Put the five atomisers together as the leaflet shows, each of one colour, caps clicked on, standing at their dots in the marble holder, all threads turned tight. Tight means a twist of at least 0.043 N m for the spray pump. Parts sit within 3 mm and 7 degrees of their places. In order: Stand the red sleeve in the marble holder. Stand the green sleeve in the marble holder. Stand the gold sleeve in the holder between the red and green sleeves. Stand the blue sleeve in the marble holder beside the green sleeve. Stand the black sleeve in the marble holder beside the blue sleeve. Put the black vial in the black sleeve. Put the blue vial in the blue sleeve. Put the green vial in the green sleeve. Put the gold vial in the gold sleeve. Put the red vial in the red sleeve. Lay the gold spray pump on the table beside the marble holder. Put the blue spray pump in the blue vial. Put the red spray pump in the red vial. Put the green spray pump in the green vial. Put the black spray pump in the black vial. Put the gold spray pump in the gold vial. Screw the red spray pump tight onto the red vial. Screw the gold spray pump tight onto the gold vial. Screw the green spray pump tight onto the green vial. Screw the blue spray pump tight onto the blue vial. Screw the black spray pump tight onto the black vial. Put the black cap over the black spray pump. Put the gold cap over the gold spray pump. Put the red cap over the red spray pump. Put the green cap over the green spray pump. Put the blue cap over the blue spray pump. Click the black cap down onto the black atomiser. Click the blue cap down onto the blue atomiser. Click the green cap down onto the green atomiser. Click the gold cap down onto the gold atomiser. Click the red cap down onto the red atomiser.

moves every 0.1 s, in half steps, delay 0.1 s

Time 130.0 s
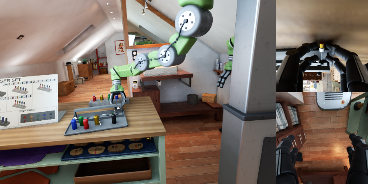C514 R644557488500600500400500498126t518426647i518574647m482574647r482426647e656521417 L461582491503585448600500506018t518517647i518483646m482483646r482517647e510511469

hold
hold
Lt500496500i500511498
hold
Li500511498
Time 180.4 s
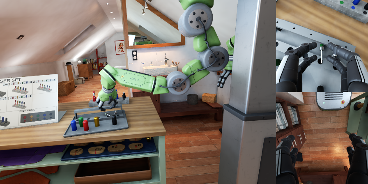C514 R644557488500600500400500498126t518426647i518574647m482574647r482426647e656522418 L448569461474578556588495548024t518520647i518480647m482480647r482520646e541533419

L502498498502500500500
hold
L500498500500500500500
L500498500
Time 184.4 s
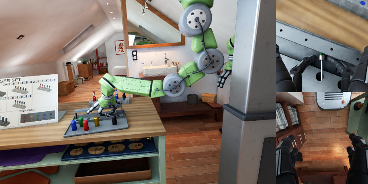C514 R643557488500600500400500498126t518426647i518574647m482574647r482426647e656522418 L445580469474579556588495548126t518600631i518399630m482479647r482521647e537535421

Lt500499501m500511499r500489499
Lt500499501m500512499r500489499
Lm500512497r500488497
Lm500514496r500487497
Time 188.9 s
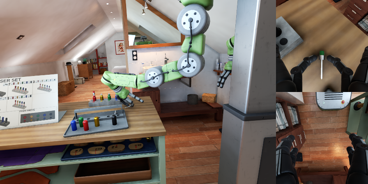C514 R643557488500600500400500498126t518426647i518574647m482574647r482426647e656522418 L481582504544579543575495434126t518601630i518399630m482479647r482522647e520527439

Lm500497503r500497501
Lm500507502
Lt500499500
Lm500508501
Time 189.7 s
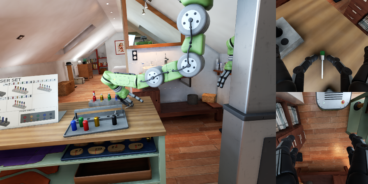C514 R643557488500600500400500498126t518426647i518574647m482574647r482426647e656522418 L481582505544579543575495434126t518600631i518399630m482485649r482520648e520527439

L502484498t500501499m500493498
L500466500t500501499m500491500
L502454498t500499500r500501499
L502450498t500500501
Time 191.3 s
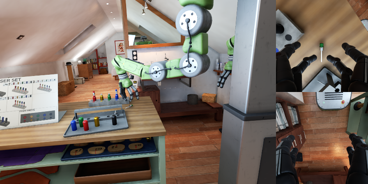C514 R644557488500600500400500498126t518426647i518574647m482574647r482426647e656522418 L480573502510599504576495435091t518551647i518444647m482479647r482521647e529522447

L500500494451500545500t500487500i500512500
L502502494453502545500t500488500i500512500
L502504494457502541500t500488500i500512500
L502512494467500533500t500488500i500512500
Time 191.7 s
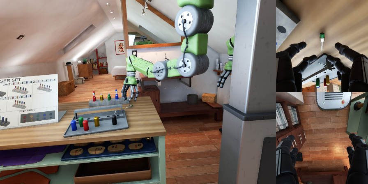C514 R643557488500600500400500498126t518426647i518574647m482574647r482426647e656522417 L479573501480594473577498436064t518536647i518456647m482479647r482521647e533522453

L502516496477500523500t500489500i500512500
L502510496488502512500t500494500i500512500
L500502498t500496500i500512500
L500500498500500500500t500494498i500507498m500508497r500492497
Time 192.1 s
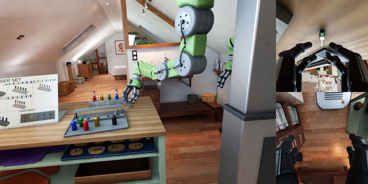C514 R644557488500600500400500498126t518426647i518574647m482574647r482426647e656522417 L478575500464583457577500436037t518523647i518470647m482479647r482521647e536524458

Lt500499500i500505500m500499500r500501500
Lm500499500
Lr500504501
hold
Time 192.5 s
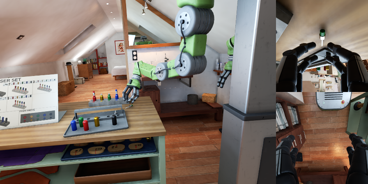C514 R644557488500600500400500498126t518426647i518574647m482574647r482426647e656522417 L478575500464583457577499436027t518521647i518478647m482480646r482520647e536524458

L502498498
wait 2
L502516498
L502530498502498500500
L502532496
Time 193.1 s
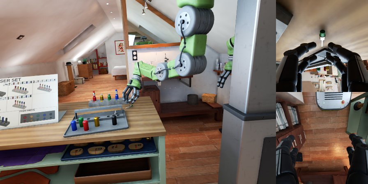C514 R644557488500600500400500498126t518426647i518574647m482574647r482426647e656522417 L478577500464583457577500436027t518521647i518478647m482480646r482521647e536525458

L500524498
L500512498
hold
hold
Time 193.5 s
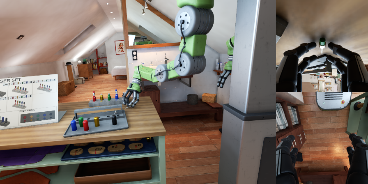C514 R644557488500600500400500498126t518426647i518574647m482574647r482426647e656522417 L478582499465583457577500436027t518521647i518478647m482480646r482521647e536527458

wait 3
Lt500493500i500511499
hold
Li500511499
Li500512498
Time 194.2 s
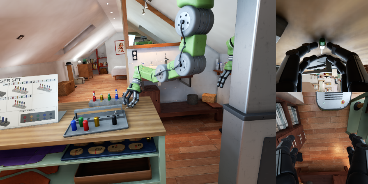C514 R644557488500600500400500498126t518426647i518574647m482574647r482426647e656522417 L478582499465583457577500436015t518516647i518485646m482480646r482521647e536527458

Lt500497499i500512497
Lt500495498i500512496
Lt500493496
Lt500490495
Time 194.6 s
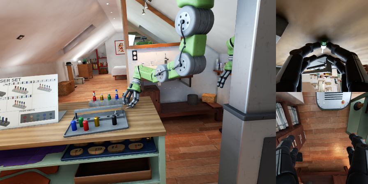C514 R644557488500600500400500498126t518426647i518574647m482574647r482426647e656522417 L478582499465583457577500436012t518518648i518490647m482480646r482521647e536527458

Lt500488494
Lt500486494
hold
hold
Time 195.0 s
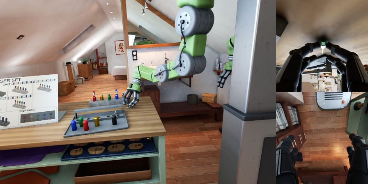C514 R644557488500600500400500498126t518426647i518574647m482574647r482426647e656522417 L478582499465583457577500436011t518515646i518488647m482480646r482521647e536527458

L502480498
L500462498502500500500
L494450500512498502500
L486444502526494501500
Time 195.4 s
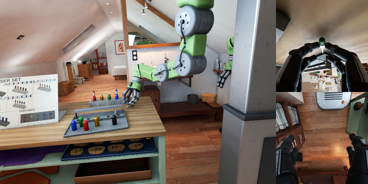C514 R644557488500600500400500498126t518426647i518574647m482574647r482426647e656522417 L478578500465583458577500436011t518513645i518487648m482480646r482521647e536525457

L472444507542490499500
L460448513552488497500
L452456519558486495500
L451464521560484490500
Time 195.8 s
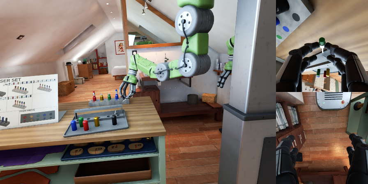C514 R644557488500600500400500498126t518426647i518574647m482574647r482426647e656522417 L471566503468594486582520446011t518513645i518487648m482480646r482521647e534524449

L451470523558484489500
L451474523558486487500
L451474525560486482500
L453476525557486479500
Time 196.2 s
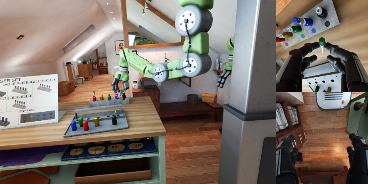C514 R643557488500600500400500498126t518426647i518574647m482574647r482426647e656522417 L462561509476595520589530465011t518513645i518487648m482479646r482521647e529524445

L453476527557486475500e460506483
L451476529555488473500
L449476533553490471500
L449478535551490471500
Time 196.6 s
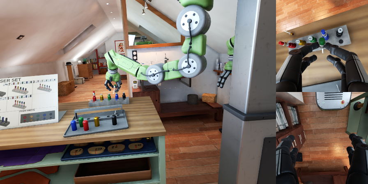C514 R643557488500600500400500498126t518426647i518574647m482574647r482426647e656522418 L451555516489582556596522486011t518513645i518487648m482480646r482521647e521524441

L453490533545492473500
L459500531537496475500
L475516521526498483500
L490528508514498492500
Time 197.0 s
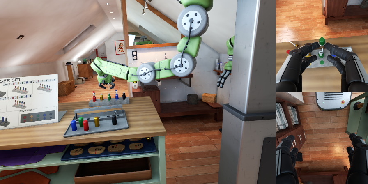C514 R643557488500600500400500498126t518426647i518574647m482574647r482426647e656522418 L440552525500561579600504496011t518513645i518487648m482479646r482521647e509522441

L502522502506500496500
hold
L504500498
hold
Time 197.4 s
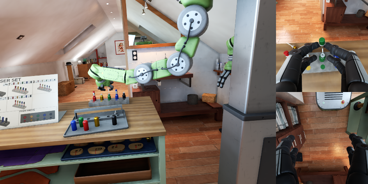C514 R643557488500600500400500498126t518426647i518574647m482574647r482426647e656522418 L439556526503555583600500497011t518513645i518487648m482479646r482521647e507522441

hold
hold
L504506498500500506500e510498498
L506514498498500512500
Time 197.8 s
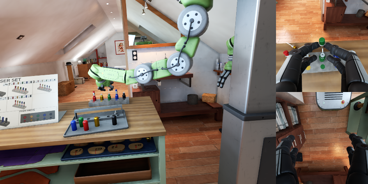C514 R643557488500600500400500498126t518426647i518574647m482574647r482426647e656522418 L439556526502556583600501497011t518513645i518487648m482479646r482521647e507523441

L506516498498500510500
L504518498
L502524498
L502536498
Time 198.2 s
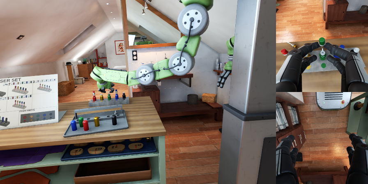C514 R644557488500600500400500498126t518426647i518574647m482574647r482426647e656522418 L439562526499556583600506497011t518513645i518487648m482479646r482521647e509524441

L502542498
L502540498
L502528498
L502512498
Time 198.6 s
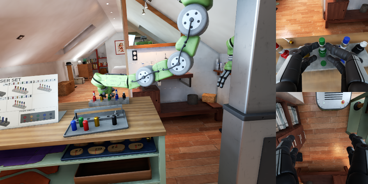C514 R643557488500600500400500498126t518426647i518574647m482574647r482426647e656522418 L439570526499556583600506497011t518513645i518487648m482479646r482521647e509526441

hold
hold
Lt500501501i500507498
L502498500t500501500i500501500
Li500499500m500499500r500501500
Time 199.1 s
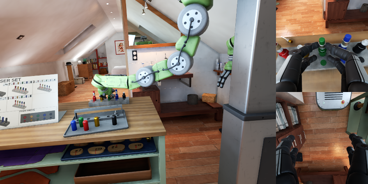C514 R644557488500600500400500498126t518426647i518574647m482574647r482426647e656522417 L439571526499556583600506497011t518514645i518487648m482479646r482521647e509526441

Lt500500499i500498500m500498500r500502500
Lt500501499i500497499m500497500r500503500
Lt500502500i500497500m500496500r500504500
L502498498t500503500i500496500m500497500
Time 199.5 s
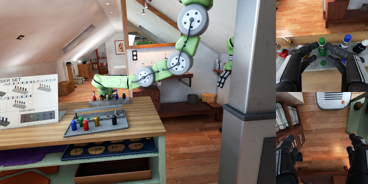C514 R643557488500600500400500498126t518426647i518574647m482574647r482426647e656522418 L439571526499556583600506497015t518516645i518484648m482478646r482522647e509526441

Lt500504501i500495500m500499500r500501500
Lt500504501i500494499m500502500r500498500
Lt500504501m500502500
L502488490
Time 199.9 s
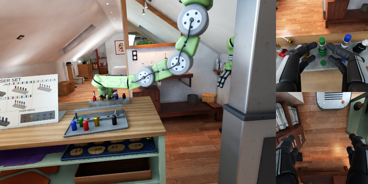C514 R643557488500600500400500498126t518426647i518574647m482574647r482426647e656522418 L439571526499556583600506497024t518520646i518480647m482476646r482525647e509526441

L501470478i500499500
L503456472498504508500
L507454472493514520500
L509458470487524532500
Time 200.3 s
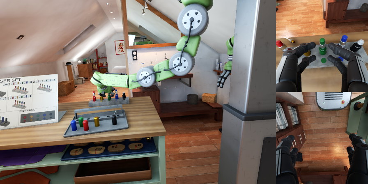C514 R643557488500600500400500498126t518426647i518574647m482574647r482426647e656522417 L439566523499557582600508496029t518522646i518477647m482477646r482523647e511526439

L515466462483532540500
L519474453481538545500
L519482451479542547500
L519488451479546547500
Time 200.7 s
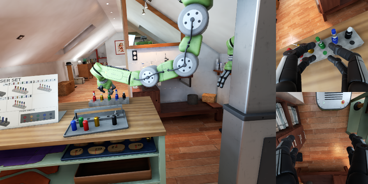C514 R643557488500600500400500498126t518426647i518574647m482574647r482426647e656522418 L442559515498566575590534472029t518522646i518477647m482477646r482523647e514526436

L521492451479546545500
L519494451479548543500
L519496453479550541500
L519498455479550539500
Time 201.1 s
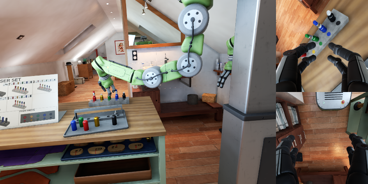C514 R643557488500600500400500498126t518426647i518574647m482574647r482426647e656522418 L446557503498577564554554436029t518522646i518477647m482477646r482523647e517527434

L519496455479552537500
L519496455479554535500
L517496456479554533500
L519498455479554531500
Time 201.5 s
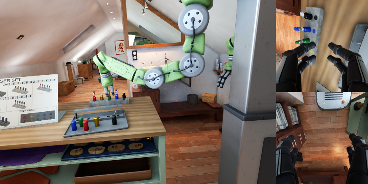C514 R643557488500600500400500498126t518426647i518574647m482574647r482426647e656522418 L449557494498585553515553417029t518522646i518477647m482477646r482523647e519527433

L519498457479556529500
L519496457479558527500
L519496455479558525500
L519498453479558523500
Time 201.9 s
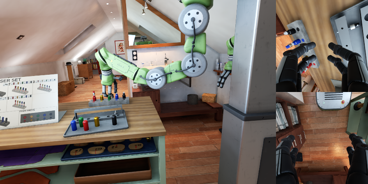C514 R643557488500600500400500498126t518426647i518574647m482574647r482426647e656522418 L453557483498592539462535414029t518522646i518477647m482477646r482523647e522528432

L519500453478558519500
L519502453478560517500
L519504451478562517500
L521512451478560513500e520496491
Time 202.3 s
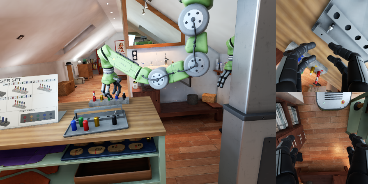C514 R643557488500600500400500498126t518426647i518574647m482574647r482426647e656522418 L457557474498596526428517433029t518522646i518477647m482477646r482523647e523528431

L519520453478558511500
L515528464482550508500
L509536480488536504500
L506528492492522502500
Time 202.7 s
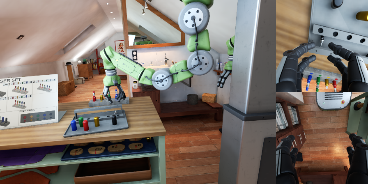C514 R644557488500600500400500498126t518426647i518574647m482574647r482426647e656522418 L460562464498599513405502468029t518522646i518477647m482477646r482523647e527530430

L502514498
L502502498
L502498498500500500500
Le512472494
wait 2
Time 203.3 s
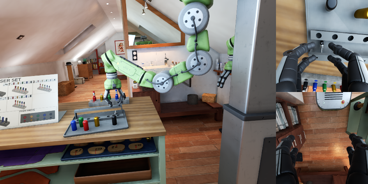C514 R644557488500600500400500498126t518426647i518574647m482574647r482426647e656522418 L461566463498600509402500478029t518522646i518477647m482477646r482523647e528532430

Lt500522500i500486501m500503500r500497500
Lt500528501i500482502
Lt500526501i500482502
Lt500522498i500482500
Lt500523496i500482499
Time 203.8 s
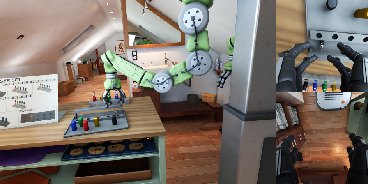C514 R643557488500600500400500498126t518426647i518574647m482574647r482426647e656522418 L461566463498600509403500478074t518550648i518460649m482480646r482520647e528532430

Lt500521495i500482498
Lt500515497i500482497
Lt500510498i500482496
Lt500508498i500482495
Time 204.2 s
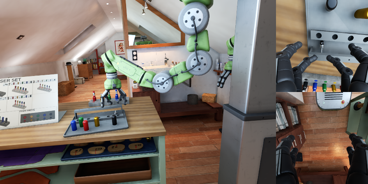C514 R643557488500600500400500498126t518426647i518574647m482574647r482426647e656522418 L461566463498600509403500478119t518573643i518439647m482480646r482520647e528532430

Lt500508498i500482494
Lt500508497i500485494
Lt500507498i500489495
Lt500492506i500503503
